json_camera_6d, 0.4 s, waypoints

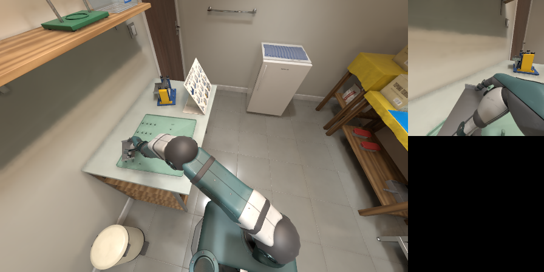R -455 74 832, -70 50 51, -23 -84 50, 68, tips 21 -16 122, 23 100 126, 6 35 76. Base. Camera 803, 0 -60 -80
{"arm": {"position": [-0.455, 0.074, 0.832], "rotation": [-0.677, -0.231, -0.698, -0.227, -0.837, 0.498], "gripper": 0.068, "thumb": [0.021, -0.016, 0.122], "index": [0.023, 0.100, 0.126], "middle": [0.006, 0.035, 0.076]}, "base": [0.000, 0.000, 0.000]}

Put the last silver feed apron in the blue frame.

{"arm": {"position": [-0.463, 0.069, 0.828], "rotation": [-0.744, -0.246, -0.622, -0.230, -0.779, 0.583], "gripper": 0.094, "thumb": [0.024, -0.036, 0.110], "index": [0.022, 0.113, 0.121], "middle": [0.006, 0.035, 0.076]}, "base": [-0.001, 0.000, 0.000]}
